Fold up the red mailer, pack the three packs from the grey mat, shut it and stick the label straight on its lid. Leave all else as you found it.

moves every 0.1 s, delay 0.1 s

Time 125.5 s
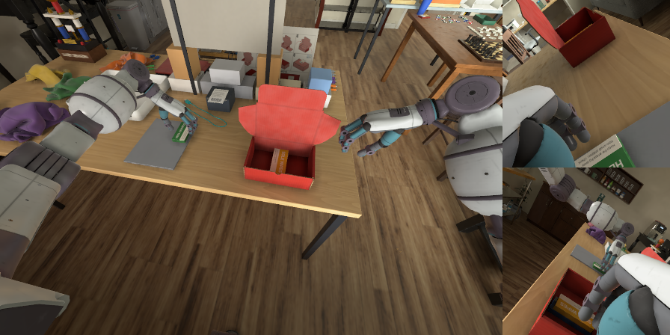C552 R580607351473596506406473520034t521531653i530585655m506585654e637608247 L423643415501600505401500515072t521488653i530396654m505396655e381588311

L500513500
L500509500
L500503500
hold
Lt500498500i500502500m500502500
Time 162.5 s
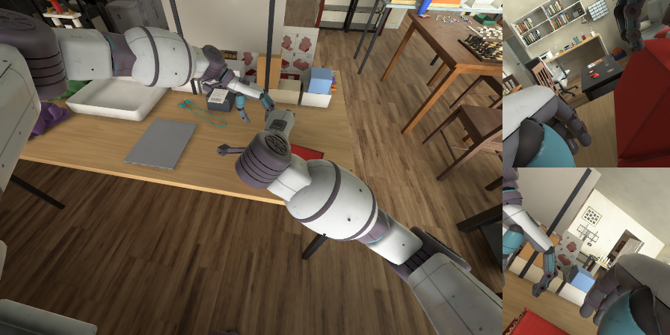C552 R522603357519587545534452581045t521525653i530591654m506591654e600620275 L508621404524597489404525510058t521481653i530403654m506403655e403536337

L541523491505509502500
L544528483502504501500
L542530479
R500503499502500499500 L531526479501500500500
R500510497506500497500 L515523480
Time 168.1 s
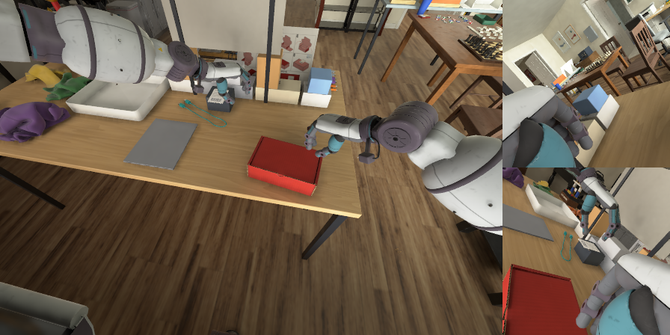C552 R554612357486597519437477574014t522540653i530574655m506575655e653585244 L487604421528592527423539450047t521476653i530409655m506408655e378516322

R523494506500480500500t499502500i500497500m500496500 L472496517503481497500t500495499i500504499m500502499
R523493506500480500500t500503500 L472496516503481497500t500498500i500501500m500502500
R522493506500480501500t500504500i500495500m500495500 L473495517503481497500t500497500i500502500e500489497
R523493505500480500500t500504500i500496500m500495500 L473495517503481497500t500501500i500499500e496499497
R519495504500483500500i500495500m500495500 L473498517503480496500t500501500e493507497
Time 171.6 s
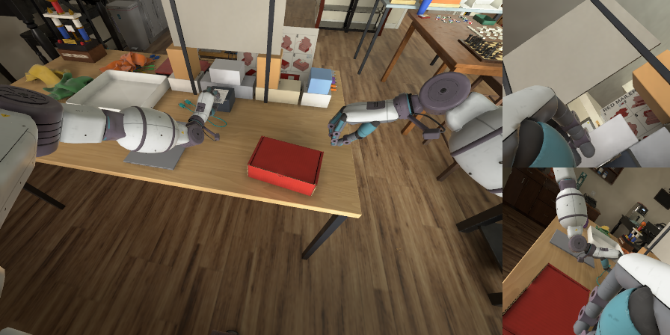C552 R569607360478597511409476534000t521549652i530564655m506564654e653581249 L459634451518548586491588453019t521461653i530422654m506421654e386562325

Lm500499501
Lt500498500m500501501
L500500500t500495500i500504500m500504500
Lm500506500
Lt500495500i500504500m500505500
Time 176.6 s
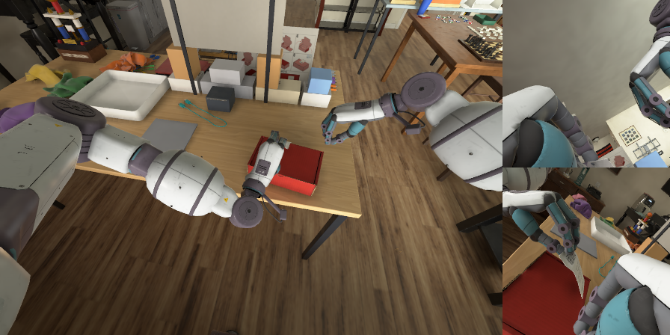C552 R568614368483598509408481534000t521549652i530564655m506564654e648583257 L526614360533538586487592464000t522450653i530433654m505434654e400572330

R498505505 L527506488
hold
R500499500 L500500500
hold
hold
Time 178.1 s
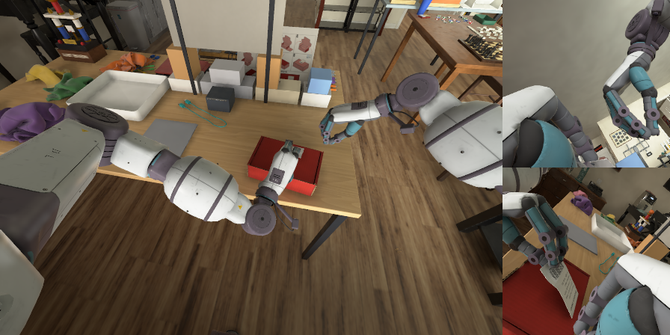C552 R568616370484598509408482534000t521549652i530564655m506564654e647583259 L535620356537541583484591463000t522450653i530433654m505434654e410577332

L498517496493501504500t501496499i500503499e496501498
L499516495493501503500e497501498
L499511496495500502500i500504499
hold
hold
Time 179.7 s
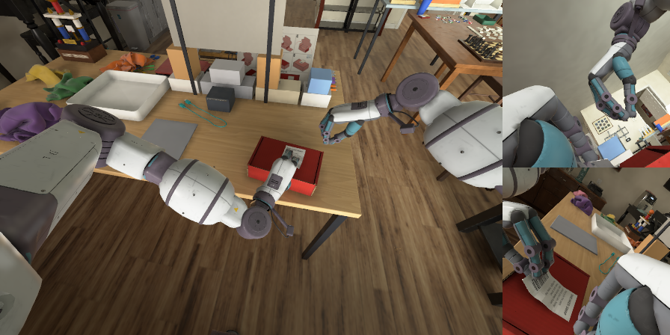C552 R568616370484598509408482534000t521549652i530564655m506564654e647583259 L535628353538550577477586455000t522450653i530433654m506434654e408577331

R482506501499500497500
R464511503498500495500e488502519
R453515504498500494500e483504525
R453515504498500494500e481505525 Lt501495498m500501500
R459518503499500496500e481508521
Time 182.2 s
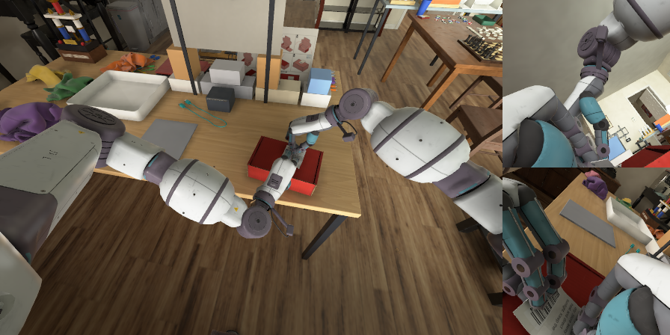C552 R543631373495600505407494535000t520552651i530563654m506561652e634589273 L535628353538550577477586455000t522450653i530434654m506434655e408578332

R501511501 L500498503t500501500i500499500
R501512500 L500498503
R501512500t503517494 L501498503
L501498503t500501500i500499500m500499500
L501498503t499503500i500497500m500496500
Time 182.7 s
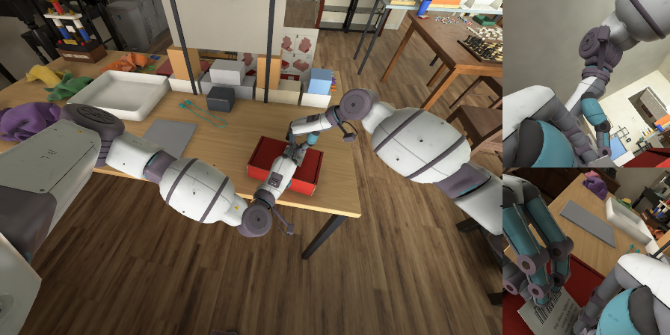C552 R543631373495600505407494535000t520553651i530564654m506561653e635589273 L536627354538550577477586455000t523452653i530432654m506433655e408577332

L501498503t499508500i500493500m500492500e501495503
L501498503t499505500i500497500m500496500
L501498503t499507500i500495500m500495500
Lt499510500i500493500m500494500
L501500502500501500500t499513500i500491500m500492500
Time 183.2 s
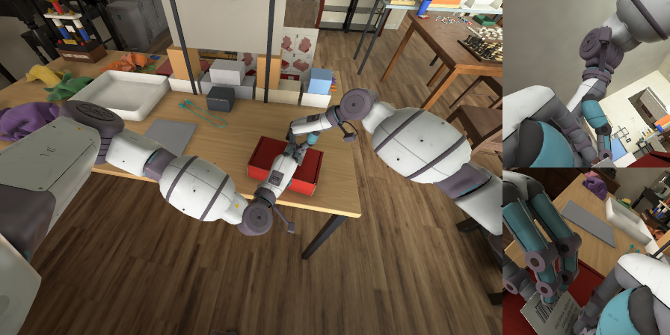C552 R543630373495600505407493535000t520553651i530564654m506562653e635589273 L536625354539550577477586455012t522458653i530427654m506426655e408575333

R501513502 L499500500t499512500m500494500
R501513503 L497500496
R502513503 L496500491499500500500
Ri499486494 L495500488t499500500
L495498488t499498500
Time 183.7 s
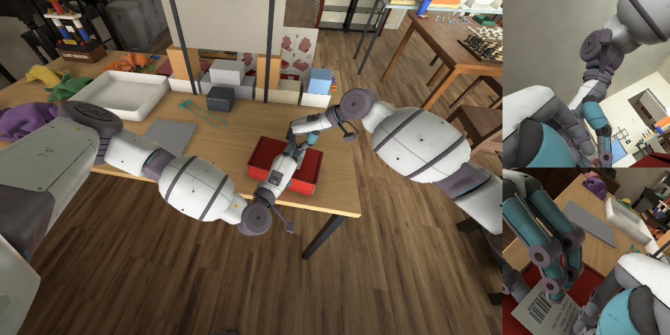C552 R543630373495600504407493535000t521553651i530564655m506561653e634589273 L536625354539550577477587456035t522473653i530418654m506418655e407576332

L497499492t499497500e499498500
Lt499497499
Lt500495500
Lt501496500
hold
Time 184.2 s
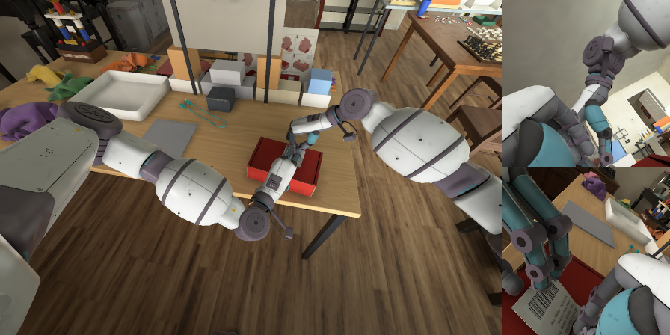C552 R544631374494600505407493535000t521554651i531564655m506561653e635589273 L535625350539550577477586455031t521469653i530418654m506418655e407576332

R502513501
hold
L501502503
hold
hold
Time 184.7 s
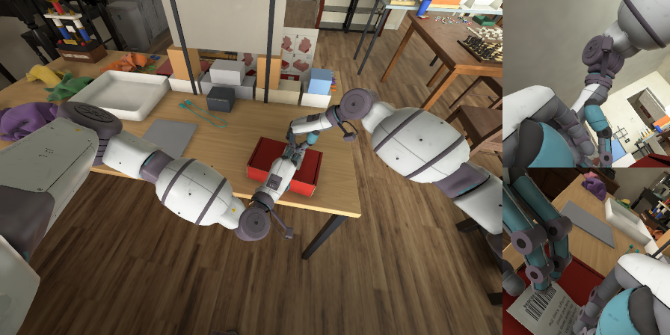C552 R543631374494600505407493535000t521554651i531564655m506561653e635589273 L535625350539551577477586455028t521467653i530418654m506418655e407576332

hold
L499501497
L498501494
L497502491
L497502492
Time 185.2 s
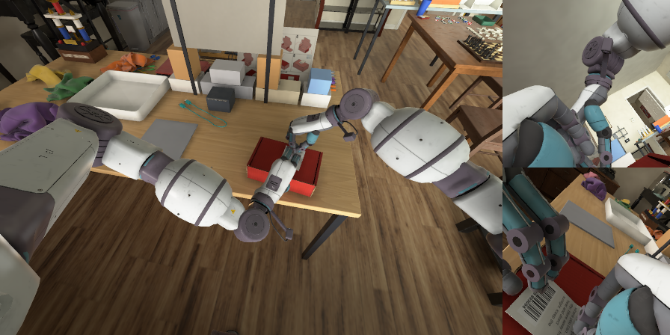C552 R543631373494600505407493535000t521554651i531564655m506561653e635589273 L534625349539551577477586455028t521467653i530418654m506418655e407577332

hold
L500501500
hold
hold
Rt503519492i498484493m500495498 L485499498498495501500t500502500i500498500m500498500e493498499
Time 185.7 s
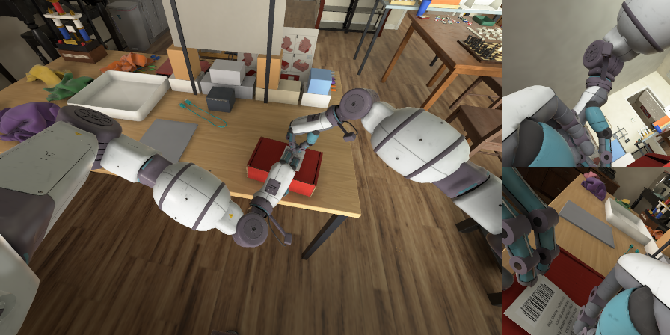C552 R543631374494600505407493535000t521554651i531564655m506561653e635589273 L533625347539551577477586455028t521467653i530418654m506418655e406578331

R502511501t503520492i498483493 L469496496496491502500i500497500e483497494
R502502501 L460494501495491502500t500504500i500495500m500495500e471492491
R500493499 L460494510495494502500t500502500i500498500m500498500e464485489
R492492484m501495497 L461495518495497502500t500504500i500496500m500496500e460477488
R485495468i501483492 L462494521495499502500t500502500i500499500m500499500e458472486
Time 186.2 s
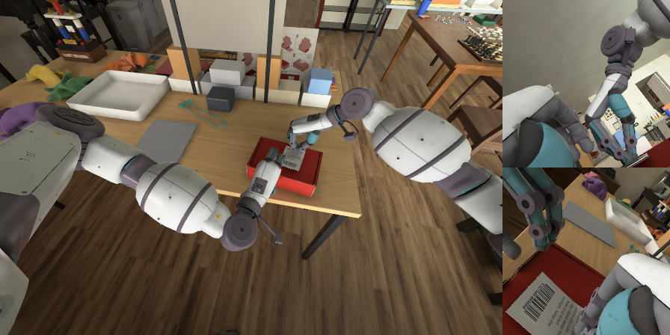C552 R543630372494600504407493535000t519553652i528564655m505561653e635589273 L519623346530556577480583448036t521470653i530414654m506414655e396574327

R487504469 L463494523495499502500t500505500i500496500m500496500e459471485
R494507485 L465494525495500502500t500501500i500499500m500499500e461471483
R499509498i498484493 L468493530495500502500t500504500i500496500m500496500e464471482
R499510500 L470494533494500502500t500501500i500499500m500499500e467471482
R499501498 L472493534494500502500t500505500i500496500m500496500e471472483
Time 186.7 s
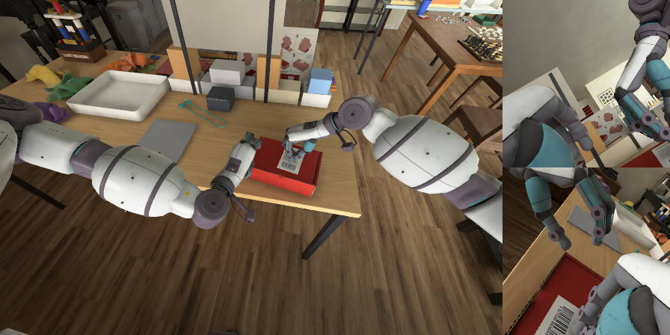C552 R539630363495600505407493535000t520554652i532563654m506561653e638590268 L501620358527563573478578441043t521474653i530410654m506410655e376560320

R497493494t503514495i498487495m501496499 L473492534494500502500t501501500i500499500m500499500e474472484
R493492483t503511496i498490496m500498499 L474491534494500502500t501504500i500496500m500496500
R490496473i498489496 L476491532494500502500t500506500i500493500m500493500
R492505476t503513495i498489495m500497498 L484495521496500502500t500510500i500490500m500490500
R496508489t503514494i498487494 L494498508498500501500t500508500
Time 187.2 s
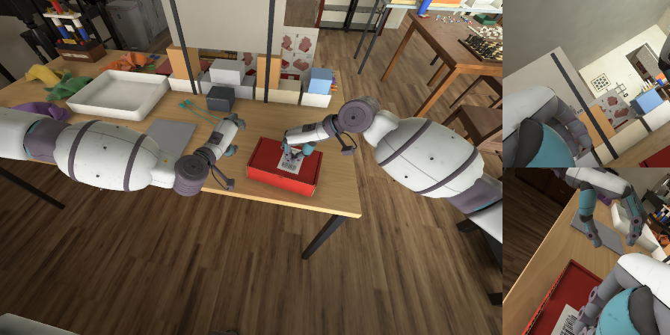C552 R537629357495600505407493535000t520553652i531564655m506561653e640589265 L488616374525571566475570433055t521479653i530404654m506404655e363547311

R499510498t503515494 L500501501
R500510500t503516494i499486494m501496498e501501498
R500506500t503509496i500491496m500499499
R500504500500500500500t503512496i500488496m500497499
R500494499t503507498i499493497m500500499
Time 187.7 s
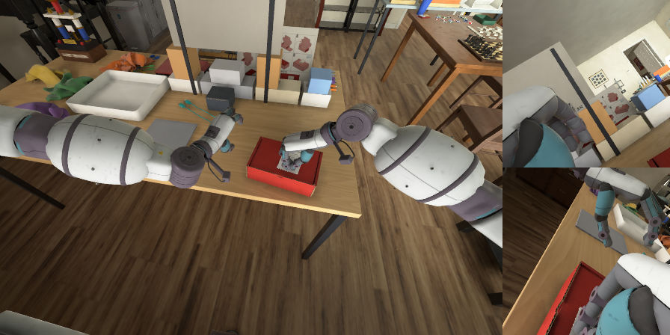C552 R536631354495600505407493535000t520554651i530564655m506562653e640590264 L486616377524572564474569432069t521487653i530397654m506397655e362546310

R502482499t502501500i499499499m500503501
R508474501501500501500t501492501i500511501m500508501
R515474501501500503500t501495501i500502500m500505501
R522479501501500504500t501493502i500504500m500506501
R525483501501500504500t500497501
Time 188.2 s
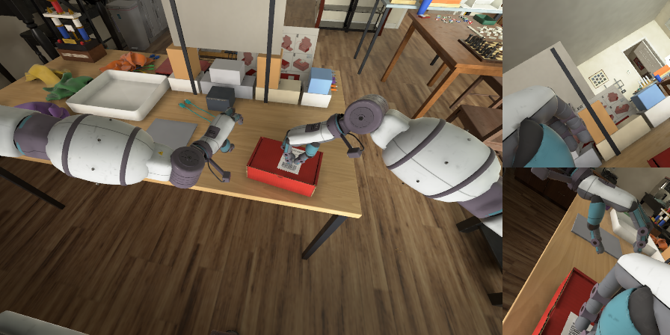C552 R538623354493600506407491535000t521548652i530571655m506568654e643587263 L486616376525572564474569432070t521487653i530397654m506397655e362546310

R527485502501500504500t500495500i500505499m500506500
R527486502501500504500t500499500i500501500m500501500
R527485502501500504500t500496500i500503500m500503500
R527485502501500503500t500498500e512489486
R527484502501500503500t500495500i500505500m500505500
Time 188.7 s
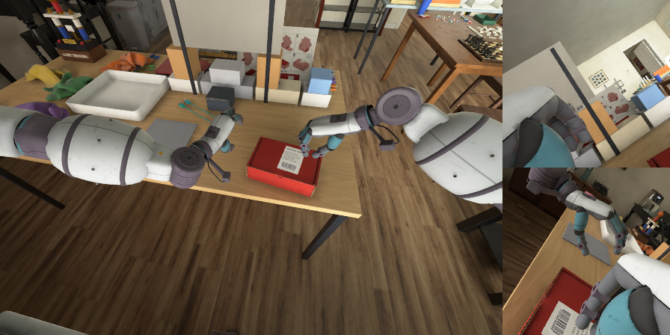C552 R551614355486599508408484535009t521544653i530573655m506573654e649583255 L486616376525572564474569432070t521487653i530397654m506397655e362546310

R527484502501500504500t501499500i500501500m500501500
R527485501501500504500t501496500i500503500m500503500
R527485502501500504500t500498500i500501500m500501500
R527485502501500504500t500495500i500505500m500505500
R525487502501500503500t500493500i500507500m500507500
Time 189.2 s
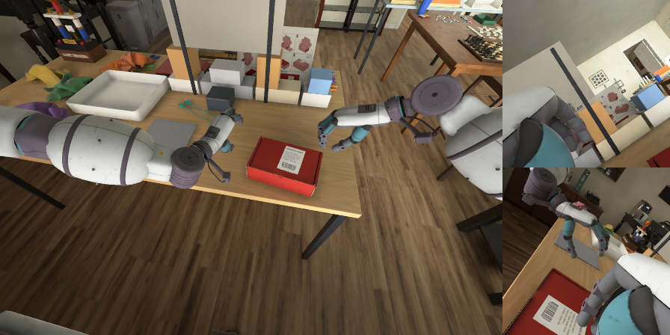C552 R564606356480597511409477534018t521539653i530577654m506577654e654579249 L486616377525572564474569432070t521487653i530397654m506397655e362546310

R516491501501500502500t500491500i500510500m500510500
R507496501t500490500i500510500m500510500
hold
hold
hold
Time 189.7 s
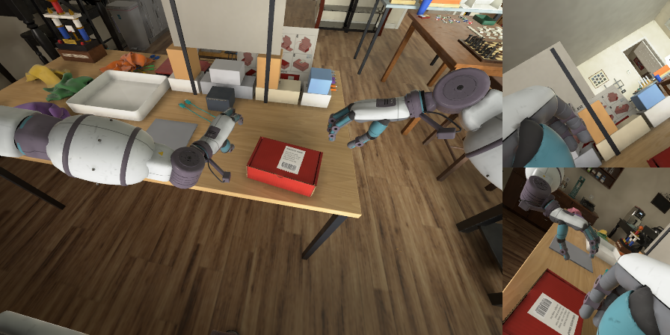C552 R571602356476596512410474534043t521527653i530590654m506590654e656578246 L486616377524572564474569432070t521487653i530397654m506397655e362546310

hold
R500500499
L500499498
hold
R499500500
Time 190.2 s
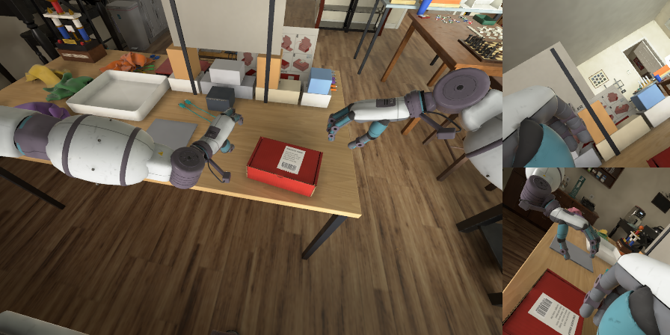C552 R571602356477597512410474534045t521525653i530591654m506591654e656578246 L486616376524572564474569432070t521487653i530397654m506397655e362546310

hold
hold
hold
hold
hold
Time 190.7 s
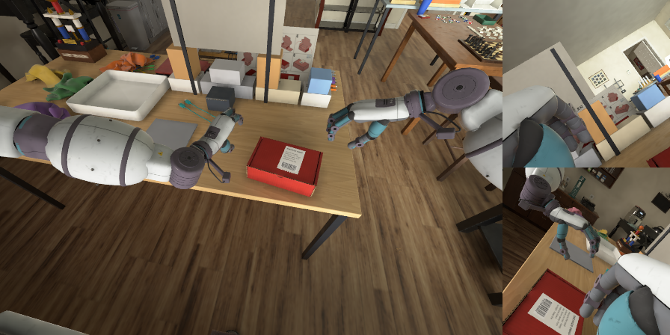C552 R571602356477597512410474534045t521525653i530591654m506591654e656578246 L486616376524572564474569432070t521487653i530397654m506397655e362546310

hold
hold
hold
hold
hold
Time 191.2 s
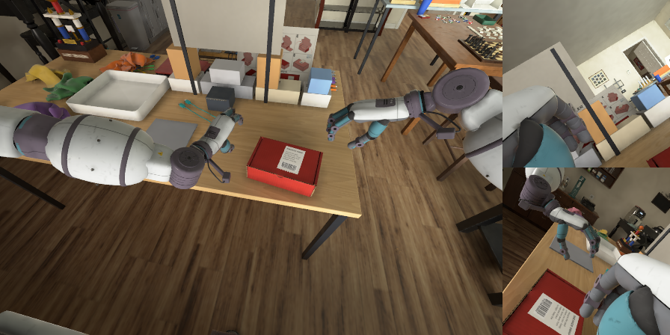C552 R571602356477597512410474534045t521525653i530591654m506591654e656578246 L486616376524572564474569432070t521487653i530397654m506397655e362546310

done
